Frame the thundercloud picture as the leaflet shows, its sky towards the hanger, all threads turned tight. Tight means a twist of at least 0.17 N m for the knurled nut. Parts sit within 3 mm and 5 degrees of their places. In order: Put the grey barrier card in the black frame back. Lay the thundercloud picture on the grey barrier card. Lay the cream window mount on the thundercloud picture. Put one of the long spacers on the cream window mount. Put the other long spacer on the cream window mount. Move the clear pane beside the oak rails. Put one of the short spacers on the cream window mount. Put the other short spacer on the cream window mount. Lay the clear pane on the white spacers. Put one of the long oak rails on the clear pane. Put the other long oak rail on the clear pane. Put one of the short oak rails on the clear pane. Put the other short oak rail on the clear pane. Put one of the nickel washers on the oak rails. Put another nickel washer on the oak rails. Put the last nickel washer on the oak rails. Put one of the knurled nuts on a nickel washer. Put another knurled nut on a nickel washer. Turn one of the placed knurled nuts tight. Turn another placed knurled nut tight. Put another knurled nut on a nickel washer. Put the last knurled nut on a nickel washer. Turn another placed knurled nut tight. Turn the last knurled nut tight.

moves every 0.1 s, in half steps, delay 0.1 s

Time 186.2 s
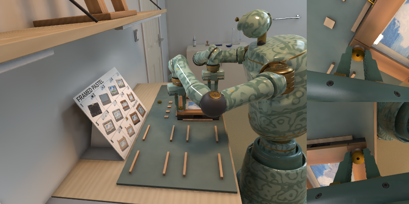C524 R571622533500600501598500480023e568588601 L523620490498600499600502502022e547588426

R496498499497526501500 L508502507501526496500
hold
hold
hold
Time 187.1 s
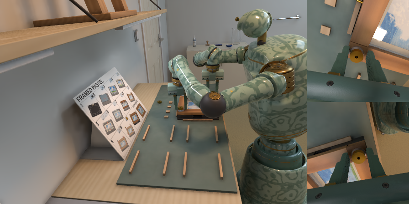C524 R571622533501600500598499482033e568588602 L523620490500600499600500504033e547588426

R503498499501388503500 L501498498500386500500
R502498501501388503500 L500496500500386500500
R503500499501388503500 L500498500500388500500
R503500499501388503500 L501498498497388501500
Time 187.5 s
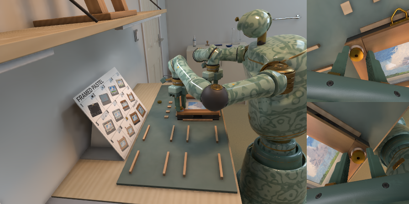C524 R571622533500600500578500563033e568581603 L523620490500600500562500579033e547580424

R502500501502386501500 L501498498497386501500
R504498501502388501500 L500498500499386502500
R502498501499388502500 L500498500500386500500
R500498500499386502500 L501498498500386500500
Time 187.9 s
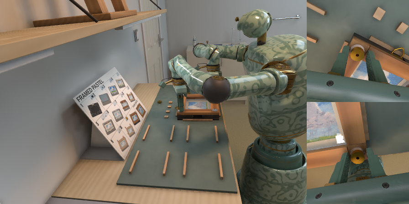C524 R571623533500600500506500600033e569573604 L523620490500600500482500598033e548572423

R502500501501386503500e504478501 L503498499497386501500
R503498499501390503500 L502498501497388501500
R503498499501388503500 L500498500500388500500
R500498500501386503500 L501498498500386500500
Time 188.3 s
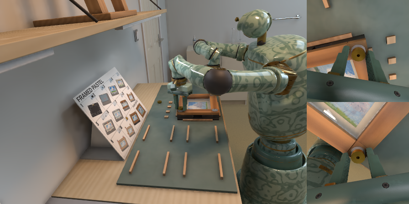C524 R571623533500600500429500570033e570568605 L523620490500600500414500551033e550565424

R500500500502388501500 L501498498500386500500
R502500501502388501500 L500498500499386502500
R502500501501388503500 L500498500497386501500
R503498499499388502500 L502498501500386500500
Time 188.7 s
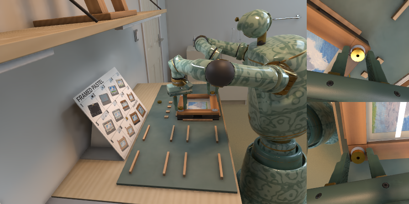C524 R571623533500600500400500493033e571562604 L523620490500600500405500469033e551558424

R503498499500388500500 L500498500500388500500
R500498500501386503500 L501498498499386502500
R500500500501388503500 L501498498499388502500
R502500501502386501500 L503498499500386500500e507478509
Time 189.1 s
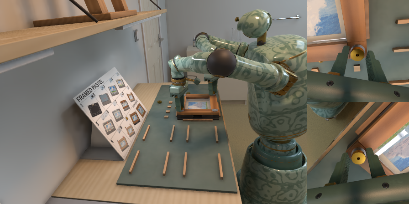C524 R571622533500600500439500421033e572558604 L523620490500600500461500408033e553550427

R502500501502388501500 L500498500500386500500e502490505
R500498500501388503500 L500498500499388502500e501496503
R501498498501386503500 L502498501499386502500e501496503
R503500499502392501500 L502498501500392500500
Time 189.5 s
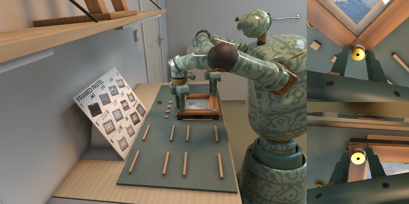C524 R571622533500600500519500402033e573555604 L523620490500600500544500410033e554547428

R502498501500416500500 L500498500500416500500
R502498501500450500482 L500498500500450500482
R502500501500520500500 L502500501500520500500
R500500500500582500500 L502500501502584501500
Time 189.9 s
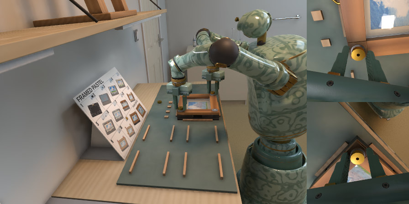C524 R571622533500600500572500431029e574553603 L523620490501600500588499452025e556543430

R500500500498612499500 L502500501502616501500
R500500500498616499500 L502500501500620500500
R500500500499618497500 L503500499501622498500
R500500500499618497500e493522502 L504500500501620498500
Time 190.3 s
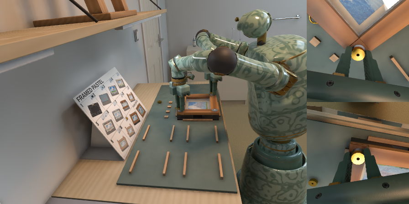C524 R571622533500600500509500400024e573555604 L523620490499600500533500406024e553551427

R499500502499618497500 L504500501501618498500
R499500502498618499500 L504500501501620498500
R501500503498618499500 L504500501501620498500
R501500503498616499500 L504500500500620500500
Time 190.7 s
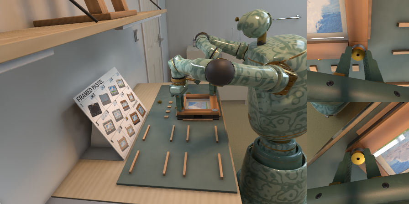C524 R571622533500600500430500429024e572559604 L523620490500600500447500415023e551559424

R501500503499616497500 L504500500501618498500
R501500503501618498500e493526502 L504500500501618498500
R503500503501618498500 L504500501501618498500
R503500503499616497500 L502502501501618498500
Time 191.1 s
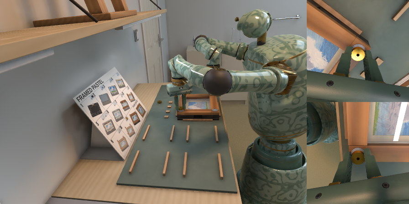C524 R571623533500600500400500508024e571563604 L523620490500600500401500488023e549567423

R503498503499616497500 L502502501501620498500
R503498503499616497500 L502502501502618501500
R506498502500618496500 L502502501502620501500
R506498502498618495500 L504502501503618499500
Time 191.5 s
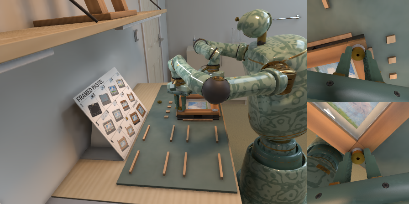C524 R571623533499600500441499581024e570568605 L523620490500600500428500569023e548574423

R504498501497616497500e494538498 L503502503501618498500
R504498501499616497500 L503502503502620501500
R504498500499618497500 L503502503503620499500
R504498500497616497500 L503502503503618499500
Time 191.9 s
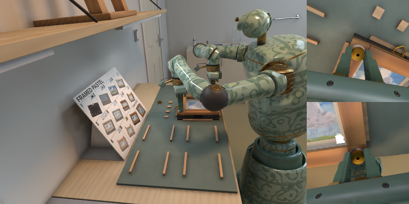C524 R571623533500600500524500597024e569575604 L523620490500600499509501600023e547582424

R503498499496618499500 L503502503503620499500
R502498501496618499500 L503502503503620499500e500516504
R501498498496616499500e499540491 L503502503503618499500e500502500
R501498498496616499500 L505502504503618497500
